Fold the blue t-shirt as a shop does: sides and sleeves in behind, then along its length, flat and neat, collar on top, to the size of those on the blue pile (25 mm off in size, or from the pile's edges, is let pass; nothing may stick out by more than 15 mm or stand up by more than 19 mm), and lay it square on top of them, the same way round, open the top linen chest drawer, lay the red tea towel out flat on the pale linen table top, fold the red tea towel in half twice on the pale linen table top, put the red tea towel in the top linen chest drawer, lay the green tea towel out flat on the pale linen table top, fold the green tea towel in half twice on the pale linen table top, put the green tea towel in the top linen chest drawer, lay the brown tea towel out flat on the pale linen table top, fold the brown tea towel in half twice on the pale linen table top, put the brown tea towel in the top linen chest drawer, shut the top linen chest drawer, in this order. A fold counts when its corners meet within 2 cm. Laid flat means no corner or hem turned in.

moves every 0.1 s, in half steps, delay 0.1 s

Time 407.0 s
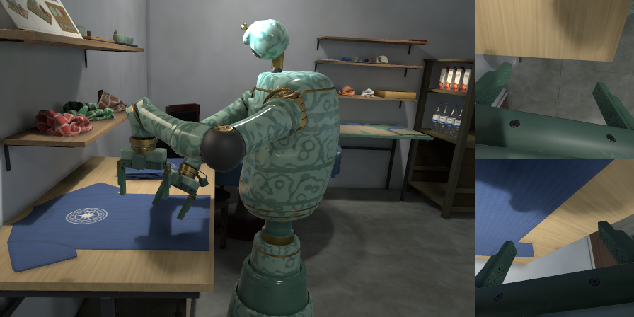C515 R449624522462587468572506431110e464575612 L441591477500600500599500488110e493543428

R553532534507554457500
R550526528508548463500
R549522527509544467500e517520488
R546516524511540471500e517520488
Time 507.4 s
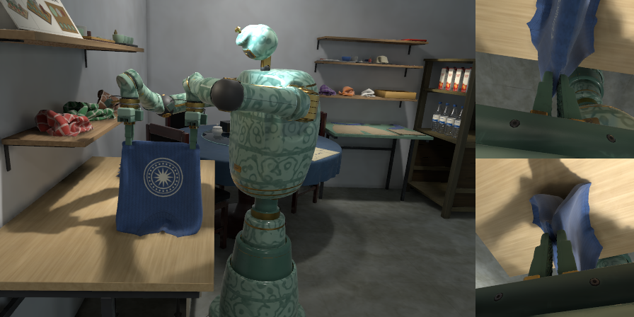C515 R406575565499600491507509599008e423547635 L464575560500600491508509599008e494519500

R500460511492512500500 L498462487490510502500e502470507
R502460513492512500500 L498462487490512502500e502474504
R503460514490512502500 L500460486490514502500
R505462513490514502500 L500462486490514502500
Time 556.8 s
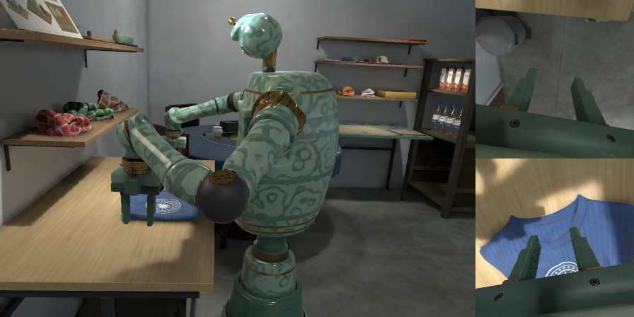C515 R432619647500600500600500503041e501544659 L445596446500600500599500490047e495557396

hold
R499498499
hold
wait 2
R496532499
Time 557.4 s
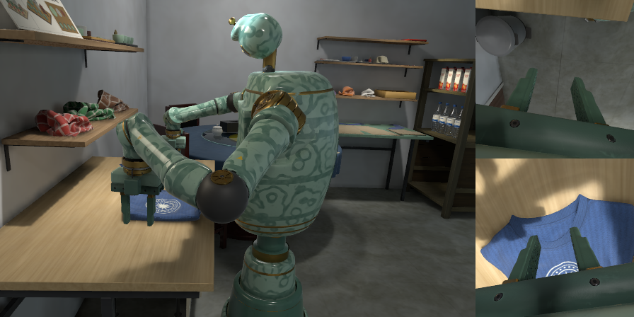C515 R431618647500600500600500503041e500544659 L445596446500600500599500490047e495557396

R490564496500500500497
R487580493
R487578493
R489578495
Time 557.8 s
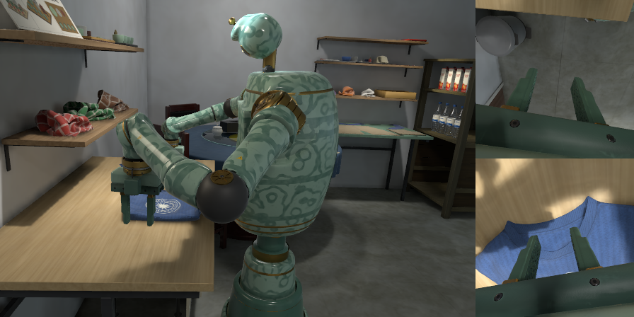C515 R429633646501600499600499503041e496553656 L445596446500600500599500490047e495557396

R489572495
R493546496
hold
hold
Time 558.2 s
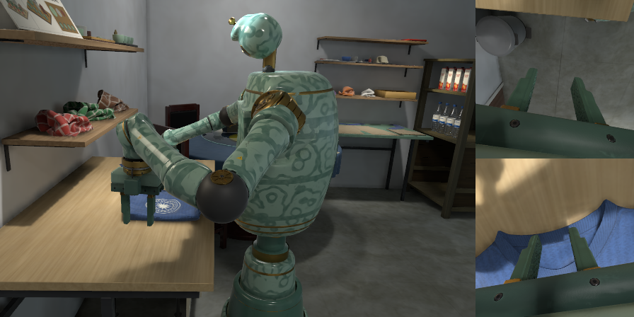C515 R427644645500600500600500503038e493559652 L445596446500600500599500490047e495557396

hold
hold
hold
R500510500
R501518499
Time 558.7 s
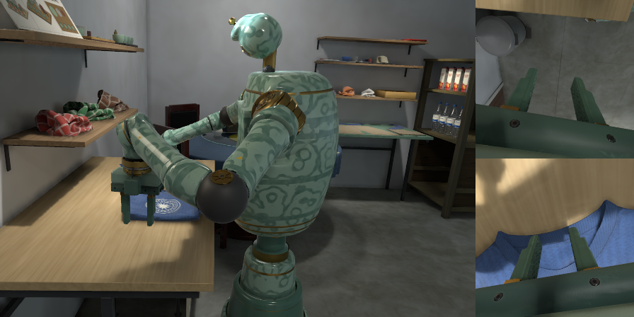C515 R428644646500600500600500503038e493560652 L445596446500600500599500490047e495557396

R501524499
R500522500
R501516501
R500510500
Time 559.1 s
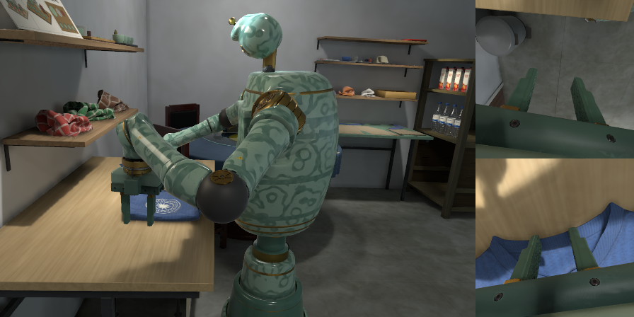C515 R428648646500600500600500503038e493562651 L445596446500600500599500490047e495557396

R501506499
hold
hold
R500506500500500500494
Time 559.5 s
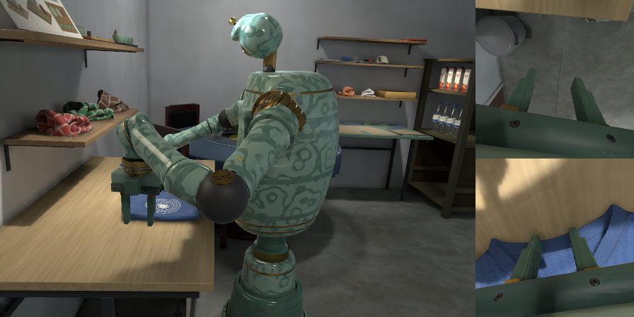C515 R428649646500600500600500503038e492562651 L445596446500600500599500490047e495557396

hold
hold
hold
R501506499499500501493
hold
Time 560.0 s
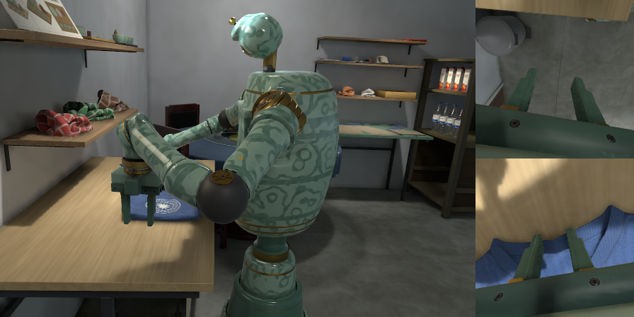C515 R428649646501600500600499503025e492562651 L445596446500600500599500490047e495557396

hold
hold
R500506500500500500494
hold
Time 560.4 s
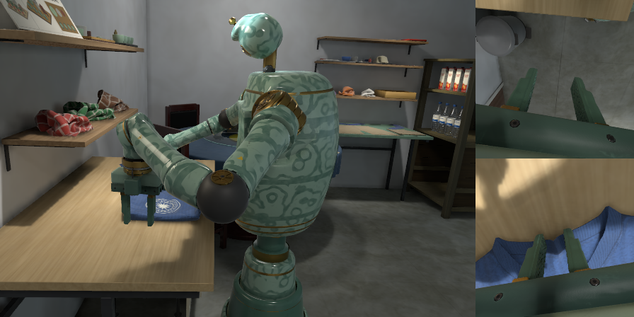C515 R428649646500600500600500503019e492562651 L445596446500600500599500490047e495557396

hold
hold
R501506499500500500493
hold
hold
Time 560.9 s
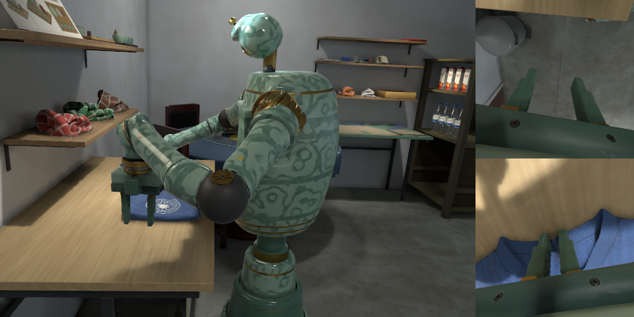C515 R428649646500600500600500503012e492562651 L445596446500600500599500490047e495557396

hold
R500506500500500500496
hold
R500506500500500500497
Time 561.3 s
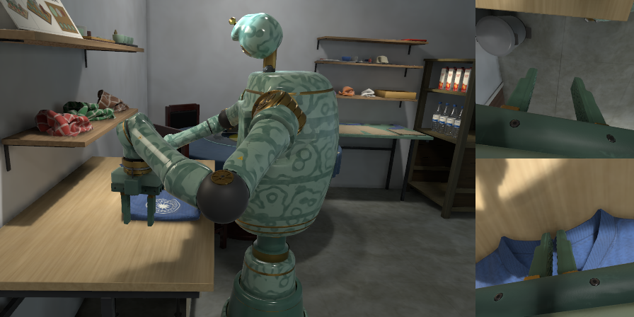C515 R428649646500600500600500503008e492563651 L445596446500600500599500490047e495557396

hold
hold
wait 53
R501484493 L499494501
R502462486 L497488500500498500500
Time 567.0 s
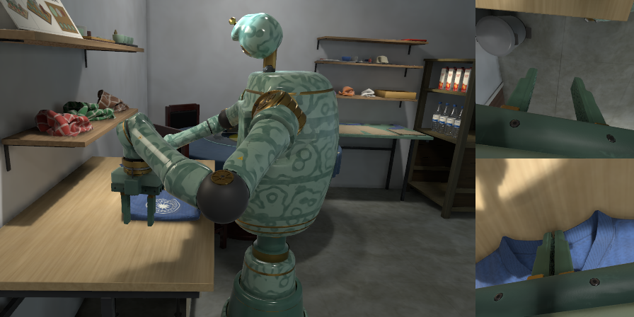C515 R428648645501600500600499503003e493562651 L445596446500600500599500490047e495557396

R502450483 L497484500
R504448482 L499484499500498500500
R502448477 L497484500500498500500
R501450476 L497484500
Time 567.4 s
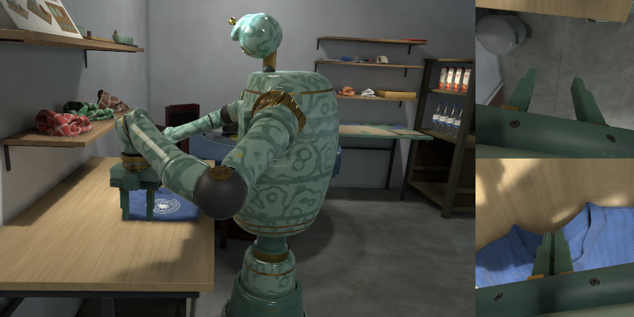C515 R428637641500600500600500503003e494556654 L444593446500600500600500491047e493555396

R501450476 L499486501500498500500
R504450473 L497486500
R504452473 L497484500500498500500
R502456472 L499484501
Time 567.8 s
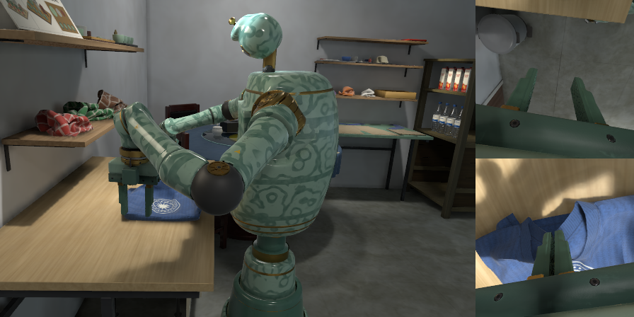C515 R428627635500600501600500503003e495552656 L443590446500600500600500493047e492553396

R502456469 L499484501500498500500
R502454466 L497486500500498500500
R503454462 L499486499500496500500
R503454459 L499484499
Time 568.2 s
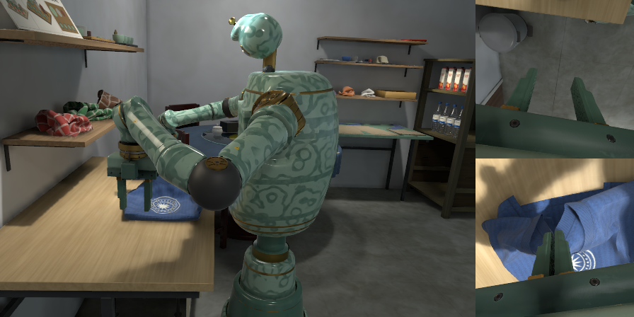C515 R428617628500600501600500503003e494550656 L443587446500600499600500494047e491551396

R505456457 L497484500
R503456456 L497486500500498500500
R504456452 L499486501
R504458449 L497484500500498500500
